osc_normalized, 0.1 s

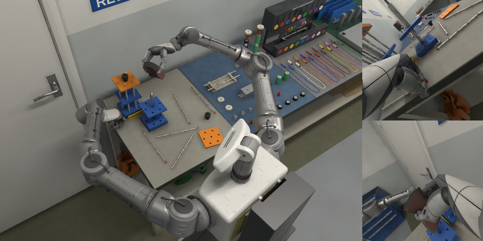R 676 -91 349, -42 76 -50, 88 48 0, 36, tips 13 20 135, 25 73 136, 7 71 136, -11 74 132. L 759 84 5, 8 -15 -99, 13 98 -14, 0, tips 18 -41 122, 20 -58 124, 7 -47 73, -11 -44 65. Base. Camera -240 538 1362, 47 -42 -78, -65 -76 1

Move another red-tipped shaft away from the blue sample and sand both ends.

[0.000, 0.000, 0.000, 0.000, 0.000, 0.000, 0.60, 0.000, 0.000, 0.000, 0.000, 0.000, 0.000, 0.000, 0.000, 0.000, 0.000, 0.000, 0.000, -0.062, 0.003, 0.005, 0.000, 0.000, 0.000, 1.00, 0.000, -0.007, -0.002, 0.000, 0.007, -0.003, 0.000, 0.000, 0.000, 0.000, 0.000, 0.000, 0.000, 0.000, 0.000]
